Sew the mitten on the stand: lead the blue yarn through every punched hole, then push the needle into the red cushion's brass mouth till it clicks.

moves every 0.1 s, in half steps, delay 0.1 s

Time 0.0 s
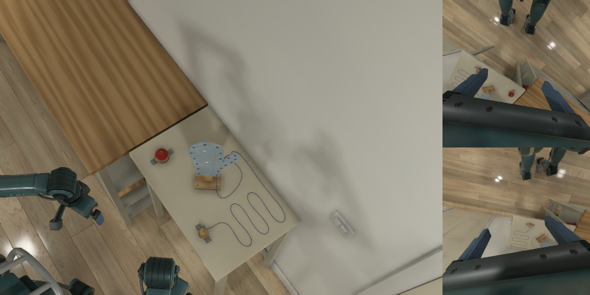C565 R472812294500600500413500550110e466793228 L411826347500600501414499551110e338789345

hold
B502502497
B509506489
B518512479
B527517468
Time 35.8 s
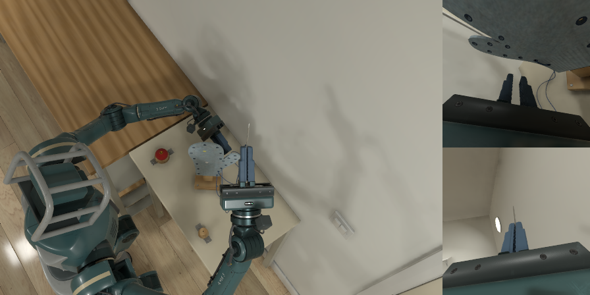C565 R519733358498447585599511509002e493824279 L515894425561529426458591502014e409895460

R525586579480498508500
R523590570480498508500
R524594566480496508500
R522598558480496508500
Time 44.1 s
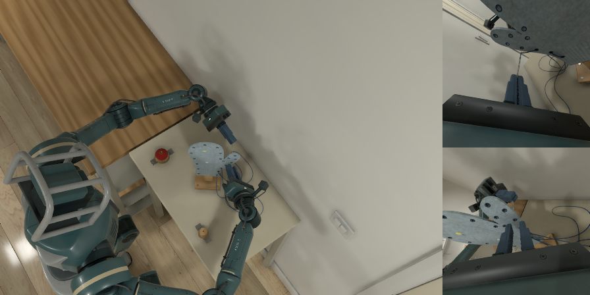C565 R518887408475530592571570497015e502863289 L520887432560529425458591502001e415889459

hold
hold
hold
hold
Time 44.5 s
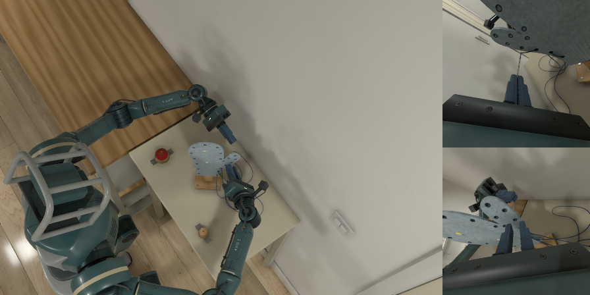C565 R518887408475530592571570497015e502863289 L520887432560529425458591502001e415889459

hold
hold
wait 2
L501500498
L500500493
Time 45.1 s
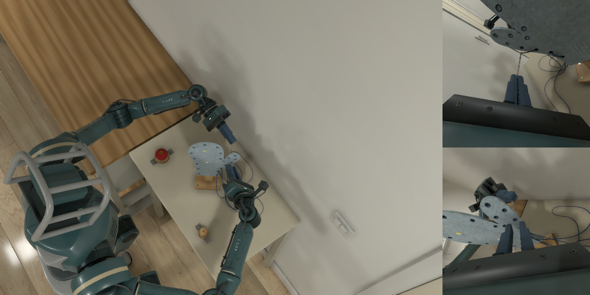C565 R518887408475530592571570497015e502863289 L520887432560529425458591502001e415889459

R501500503 L500500486
L499500483
L499500480
L499500473
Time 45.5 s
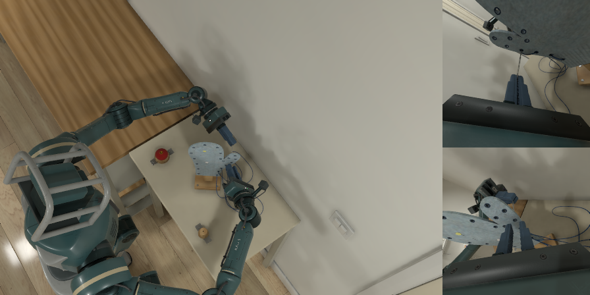C565 R518887409474530592571570497015e503863290 L520887429560529426458591502001e415890459

R499500502 L499500466
L497500460
L499502458
L499500466
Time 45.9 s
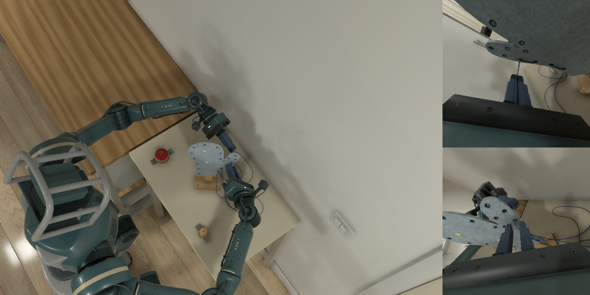C565 R518887409475530592571570497015e503863290 L520887422560529426458591502001e414892458

L499500473
hold
L499500494
hold
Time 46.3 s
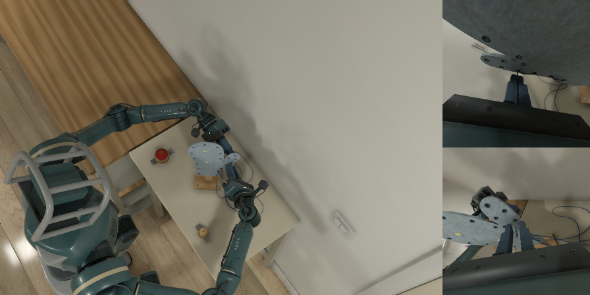C565 R518887409475530592571570497015e503863290 L520887417560529426458591502001e414893458

L500500500502502501500
hold
L500500500500500500500
hold
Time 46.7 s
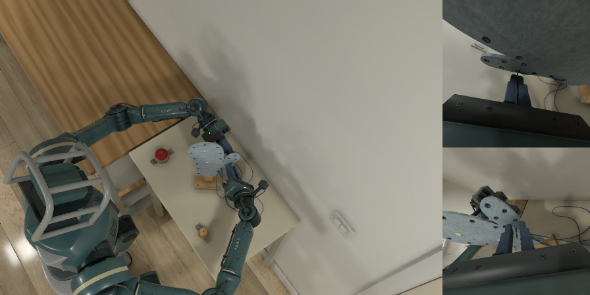C565 R518887409475530592571570497015e503863290 L520887417560529425458591502001e415892458

hold
hold
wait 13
R500500500500500500485
hold
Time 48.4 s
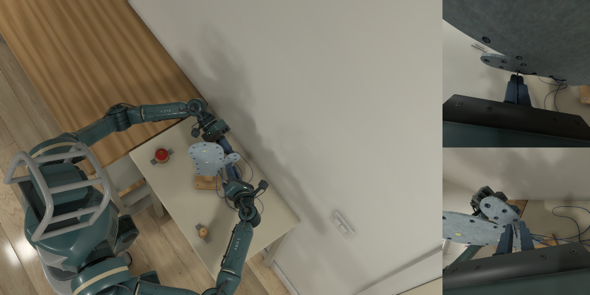C565 R518887409475530592571570497014e503863290 L520887417560529425458591502001e414892458

hold
hold
L500500500500500500514
hold
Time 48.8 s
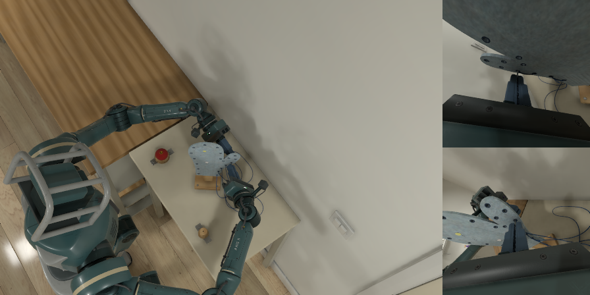C565 R518887409475530592571570497002e503863290 L520887417560529425458591502001e414892458

hold
hold
R501500498
R500500488 L501500506
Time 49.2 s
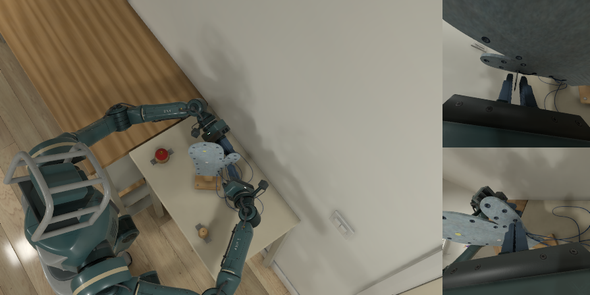C565 R518887409475530592571570497002e503863290 L520887417560529425458591502015e414892458

R499500473 L501500510
R497500457 L501498513
R498500448 L502496518
R496500447 L504494524
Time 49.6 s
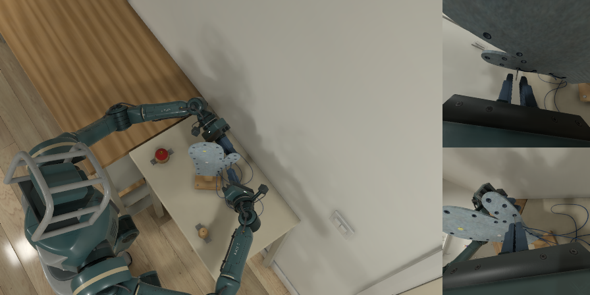C565 R517887402475530592571570497002e501863282 L520887419560529425458591502015e415892458

R501492451503500499500 L505490525
R521460457506504494500 L507484522500498500500
R541428462509508489500 L508480517
R550408471513512487500 L510476511
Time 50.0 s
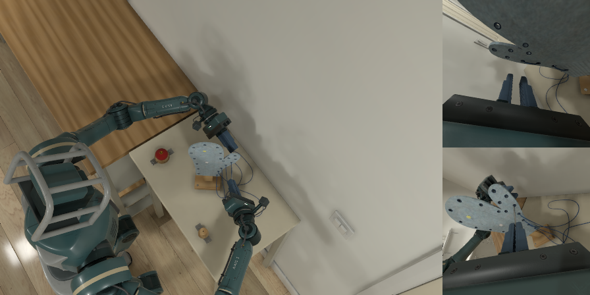C565 R519884394477529593573569497002e499863275 L521885424560529426458591502015e416890458

R553402477514512485500 L511476505
R551400481516512487500 L508480498
R546400480517512485500e495472490 L507486497e503494499
R543398478517512485500 Le503494499
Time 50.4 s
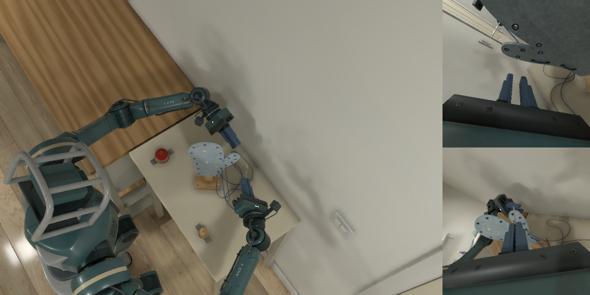C565 R531861388488520597579561497002e498856271 L523880425560529426458591502015e418886458

R540394476517512485500
R536396474516512487500
R533396471516512487500
R528394468516512487500
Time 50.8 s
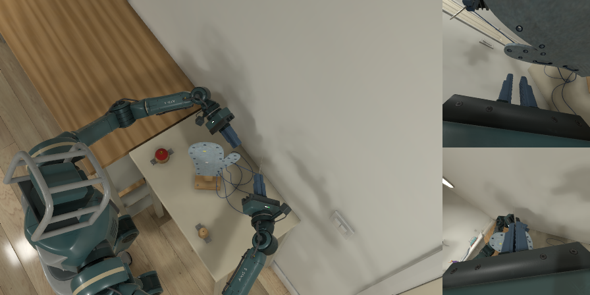C565 R538842383497511599585553497002e497852269 L523880425560529426458591502015e419886458

R525394466518510488500
R521394464519510486500
R518396462519510486500
R514396457518510488500
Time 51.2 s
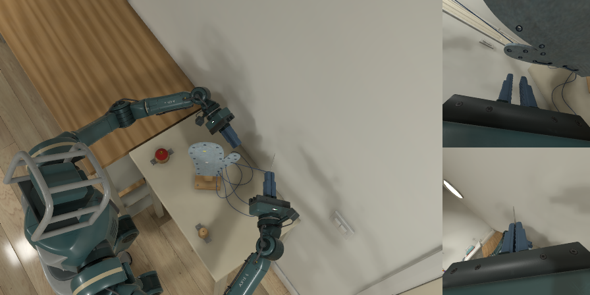C565 R543820376505498600589545496002e496848268 L523880425560529426458591502015e419886458

R511396454518510488500
R506396451519510489500
R501398451519510489500
R499400447519508489500
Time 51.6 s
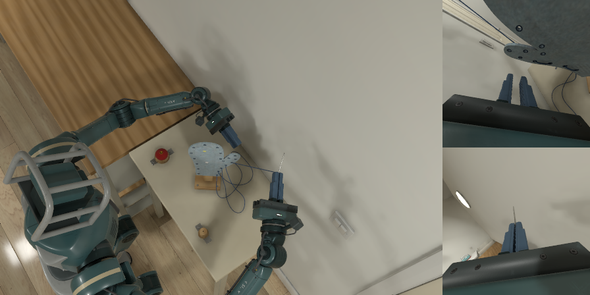C565 R545796365512483598593537495002e494843265 L523880425560529426458591502015e419886458

R497398446519508489500e489476491
R494402443519508489500
R489404440519508489500
R486406438519508489500
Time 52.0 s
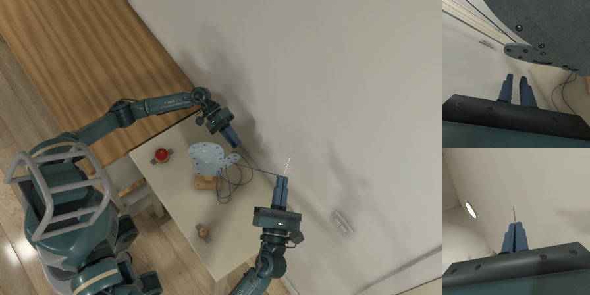C565 R545777355515471594595530494002e492840264 L523880425560529426458591502015e419886458

R483408434519508489500
R480408432521506490500
R477410430521506490500
R474416430521506490500
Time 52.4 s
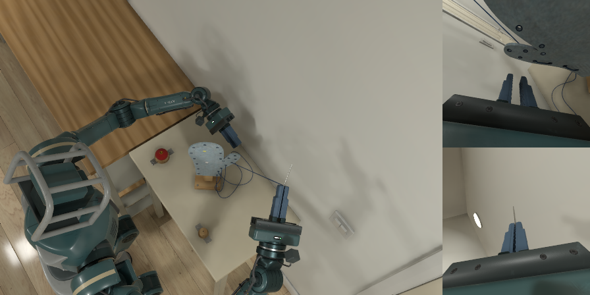C565 R540756340517455588597523493002e490836262 L523880425560529426458591502015e419886458

R470416425522506488500
R469420423521506490500
R466422420521504490500
R462426420521504490500
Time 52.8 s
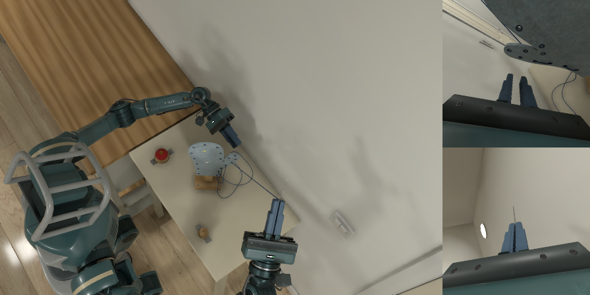C565 R534739324517441579598517491002e488833260 L523880425560529426458591502015e419886458

R462430420521504490500
R459432416521504490500e484484487
R458436415521502490500e484484487
R454440413523502491500
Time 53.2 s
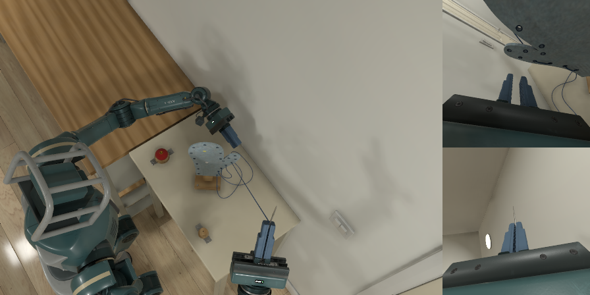C565 R527726309514431570599511491002e486830259 L523880425560529426458591502015e419886458

R453446414523502491500
R456452418520502492500
R460460426517500492500
R470472444514500493500
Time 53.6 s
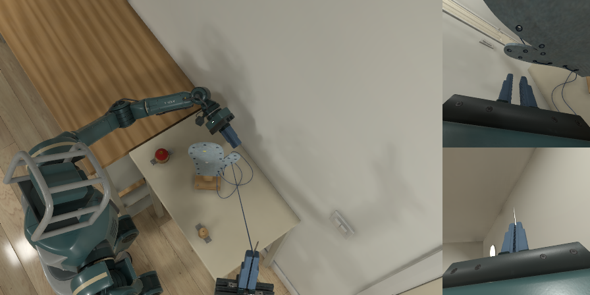C565 R516713289510419558599505491002e483827256 L523880425560529426458591502015e418886458

R479480460510500495500
R489490481
hold
R500500500
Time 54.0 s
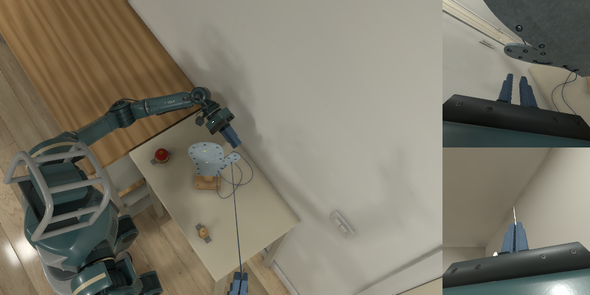C565 R512710282507415553600503491002e482826256 L523880425560529426458591502015e418886458

hold
hold
R506502523497498501500
R514504548493496503500
R524508580490494505500
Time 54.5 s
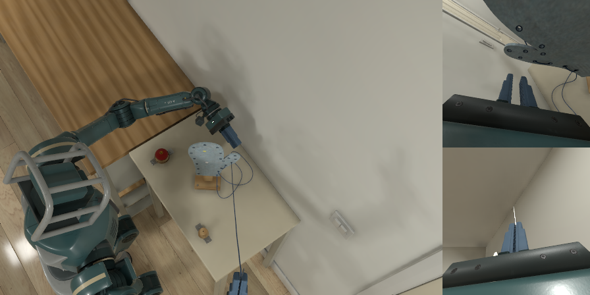C565 R513710285507416554600503492002e483826257 L523880425560529426458591502015e418886458

R529510598486494507500
R530516608484494506500
R527520609484492506500
R524524609484492506500
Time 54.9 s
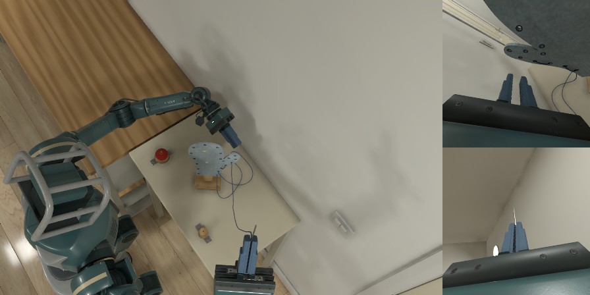C565 R519713305508422562600507496002e486824264 L523880425560529426458591502015e418886458

R522526608484494506500
R521530607482494505500
R519536606481492507500e509492530
R517542605481492507500e509494530
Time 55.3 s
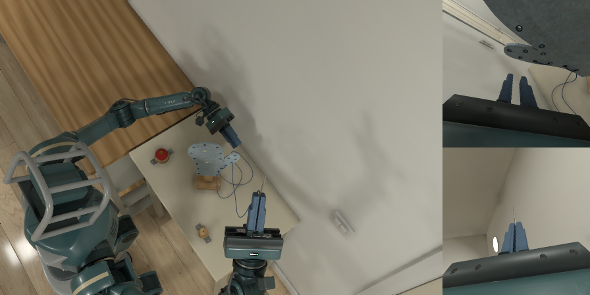C565 R524718328508431572599511500002e489822271 L523880425560529426458591502015e418886458

R514546603482494505500e510498528
R515552601481494507500
R516558596481494507500
R516566592481494507500
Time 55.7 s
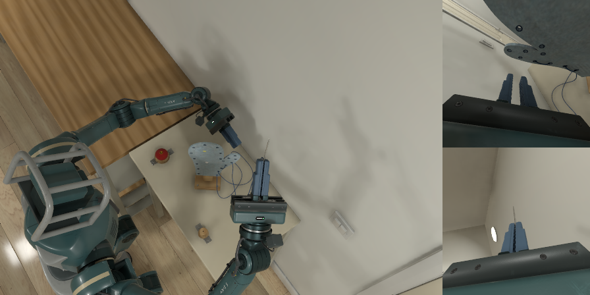C565 R527728349507441581599516504002e492822277 L523880425560529426458591502015e419886458

R516572589480494506500 L500500500
R514576581478492507500
R514582576478492507500
R514588569480494508500
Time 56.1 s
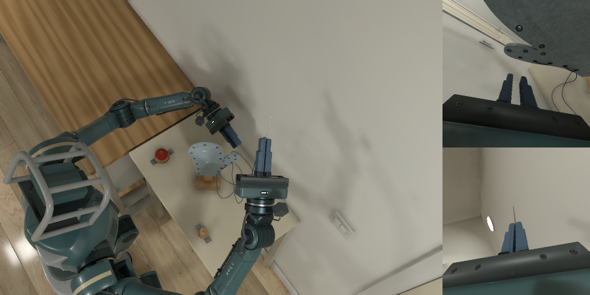C565 R530744367505454589597522506002e495825282 L523880425560529426458591502015e419886458

R514596566477494509500
R513598556477494509500
R512602551477494509500
R511606545477494509500
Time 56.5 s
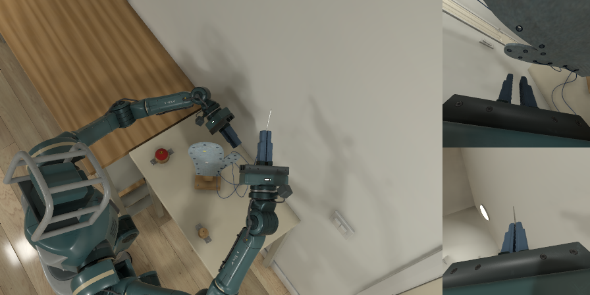C565 R533761379504467594596528506002e496829283 L523880425560529426458591502015e419886458

R510606540479492510500
R507608533479492510500e506522494
R506612528479494510500
R502612523479494510500
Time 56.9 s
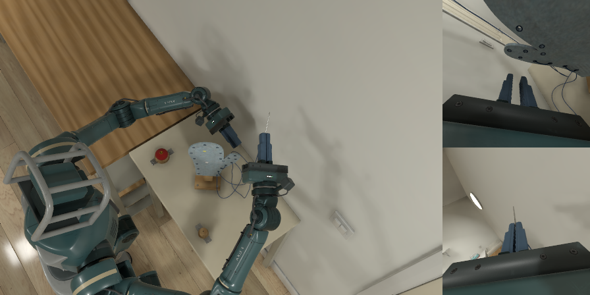C565 R535783388501482598593536506002e498834283 L523880425560529426458591502015e418886458

R500612522478492512500
R498614518478492512500
R494612513480492513500
R492614509480492513500
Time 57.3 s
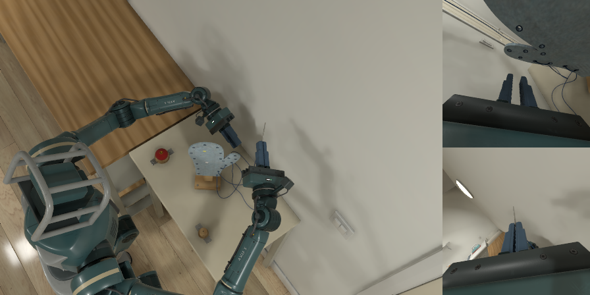C565 R535810393496499600589545504002e500842281 L523880425560529426458591502015e418886458

R488612507480492513500
R485614505480492513500e499520487
R481612500481492514500
R478610497481492514500 L499498494
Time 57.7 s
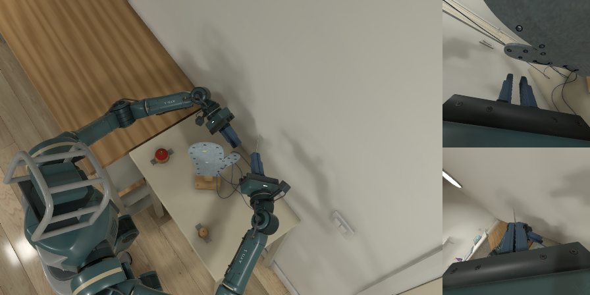C565 R533831394491511599585553502002e500846279 L523880425560529426458591502015e418886458

R476612496480492516500 L499500490
R473610494483492515500 L499502483
R470608495483490515500 L500500478
R470596495484492513500 L499500476
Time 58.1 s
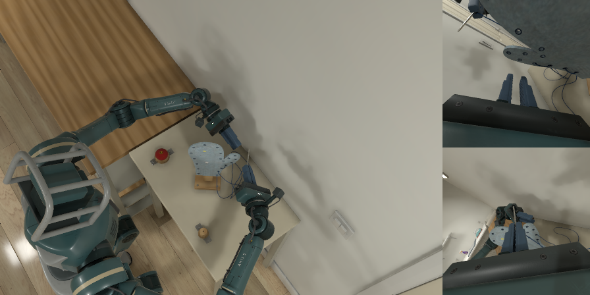C565 R527857393482523596577563499002e500854276 L523880422560530426458591502015e418887458

R473584497488492511500 L498500477
R478570500490494508500 L499502480
R482556505493496507500e501510503 L500500486
R487542508495498504500
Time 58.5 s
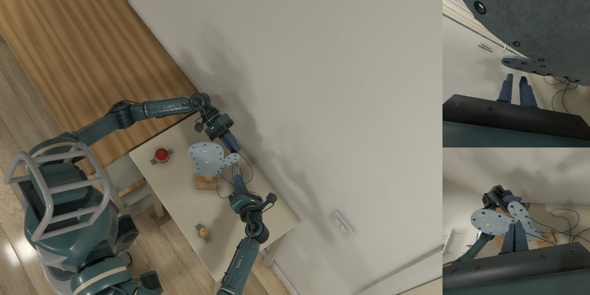C565 R522874393475529592573569497002e500858277 L523880418560530426458591502015e418887458

R492530509498498503500
R497516505
hold
hold
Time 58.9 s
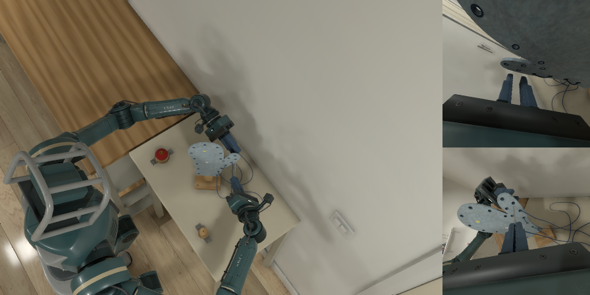C565 R520879395474530592571570497002e500859278 L523880417560529426458591502015e418887458

hold
hold
hold
hold
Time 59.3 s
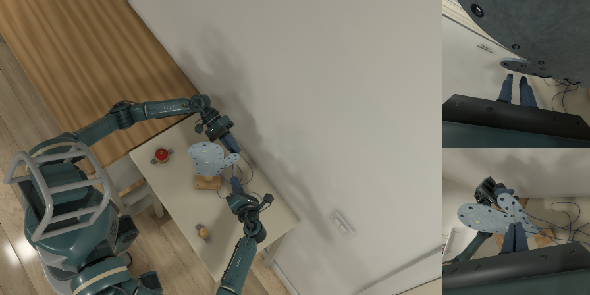C565 R520879394474530592571570497002e500859278 L523880417560529426458591502015e418887458

hold
hold
R501502506
R500502512500502500500 L499500497
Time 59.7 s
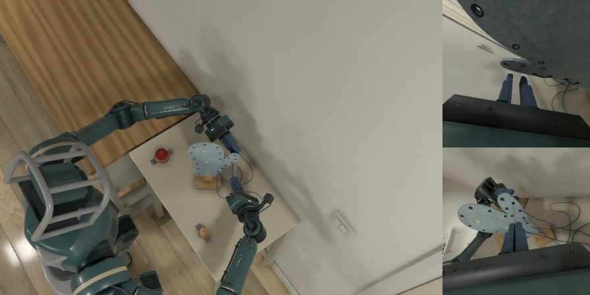C565 R520879394474530592571570497002e500859278 L523880417560529426458591502015e418887458

R499500516
R500500519 L499502497
R501500527
R501500534
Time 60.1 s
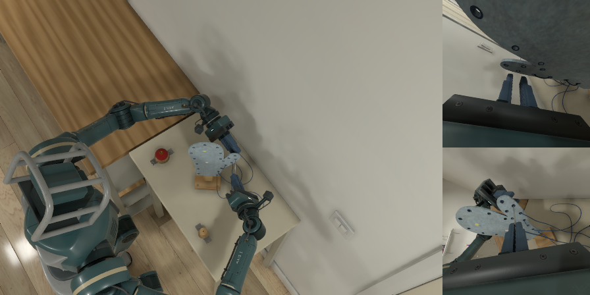C565 R520879397475530592571570496002e501859280 L523880417560529426458591502015e418888458

R503500540
R503500540
R501500534
R501500524
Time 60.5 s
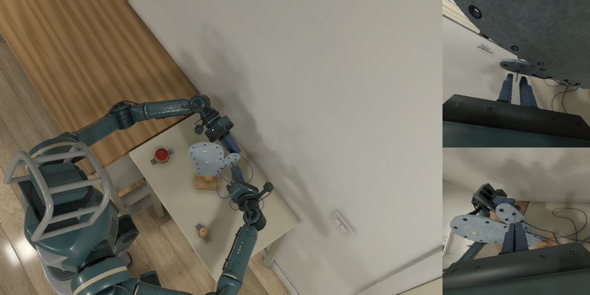C565 R521879405474530592571570497002e502859287 L523880417560529426458591502015e418888458

R501498513
hold
R500500500
hold
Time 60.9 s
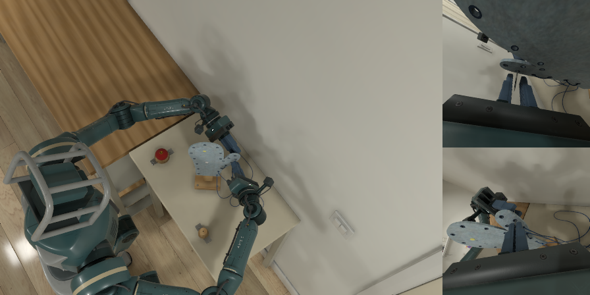C565 R521879409475530592571570496002e503859291 L523880417560529426458591502015e418888458

hold
hold
hold
hold
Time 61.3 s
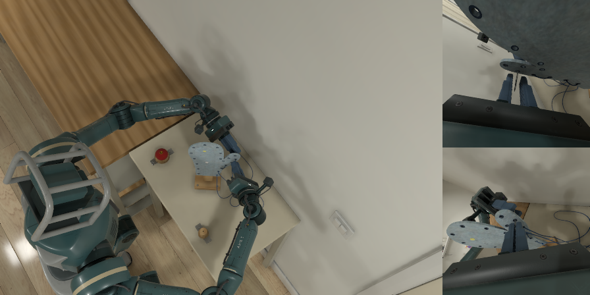C565 R521879409475530592571570496002e503859291 L523880417560529426458591502015e418888458

L500498500500500500485
hold
hold
hold
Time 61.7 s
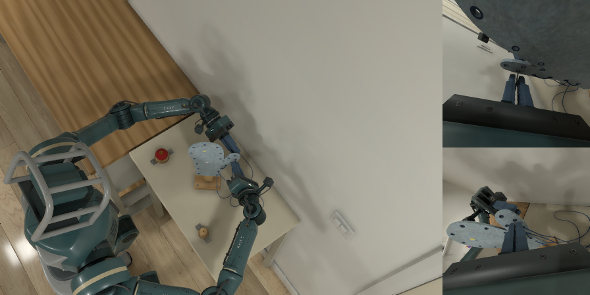C565 R521879409475530592571570497002e503859291 L523880417560529426458591502002e418888458

R500500500500500500513
hold
hold
hold
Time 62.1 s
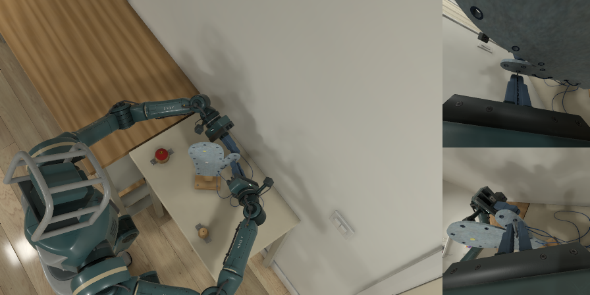C565 R521879409475530592571570497015e503859290 L523879417560529426458591502001e418888458

hold
R499500497 L501500510
R500500493 L502500525
R499500490 L501500542
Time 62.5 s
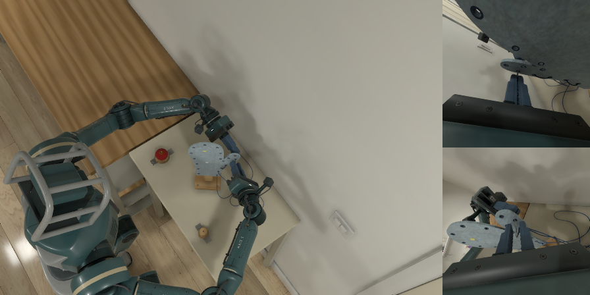C565 R521879408475530592571570497015e503859290 L523879418560529426458591502001e418887458

R499500490 L502500552
R499494490 L503500554
R497486491 L503496550
R498474496 L500492536
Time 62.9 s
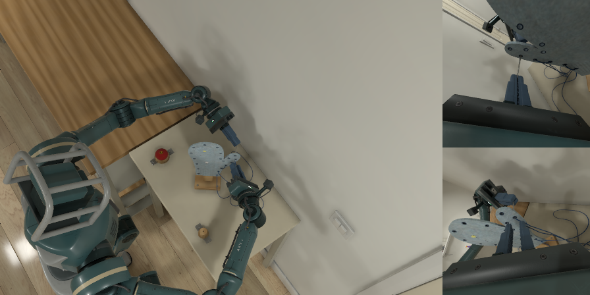C565 R521879406475530592571570496015e503859288 L523880427560529426458591502001e419885459

R497466505 L499484521
R498472513 L498476506
R499482516 L497472498
R501494510 L497476493
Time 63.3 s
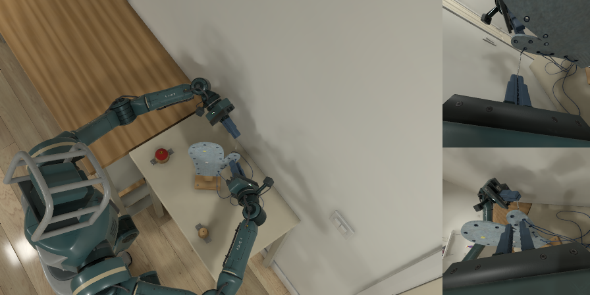C565 R520873407475530592571570497015e503856289 L523876432560529426458591502001e419882459

L497480493
hold
hold
hold
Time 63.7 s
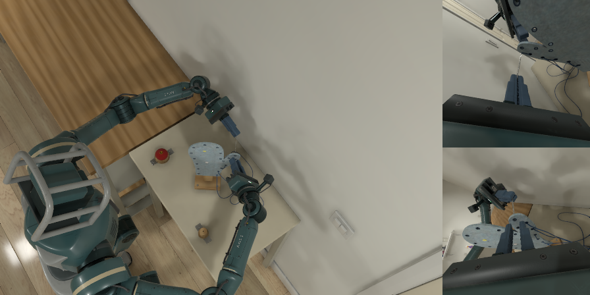C565 R520872408475530592571570497015e503855290 L523872431560530426458591502001e419881460

hold
hold
hold
hold
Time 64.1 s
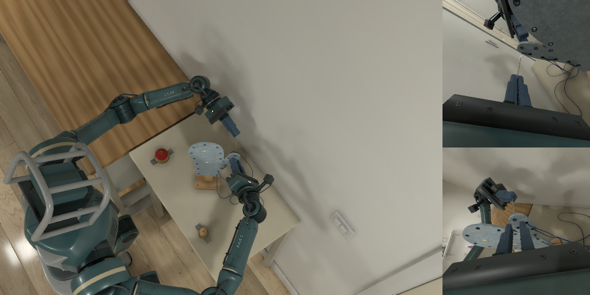C565 R520872408475530592571570497015e503855290 L523872431560530426458591502001e419881460

hold
hold
R499500502 L500500493
L500500486
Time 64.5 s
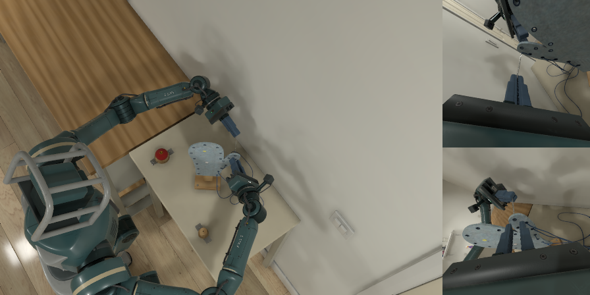C565 R520872408475530592571570497015e503855290 L523872431560529426458591502001e419881460

R499500502 L500502481
R501500503 L500500481
L500500474
R499498502 L498500467
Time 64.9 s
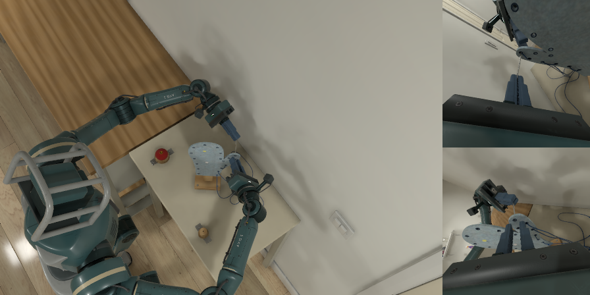C565 R520872409475530592571570497015e503855290 L523872427560529426458591502001e419882460

L497502460500502500500
R500500500 L497500460
L498500463
L499500473
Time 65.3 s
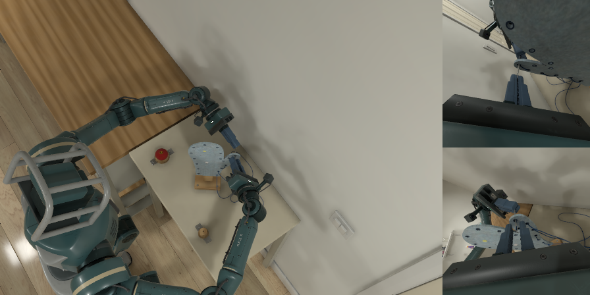C565 R520872409475530592571570497015e503855290 L522872419560529426458591502001e419884459

L500500486
hold
hold
hold
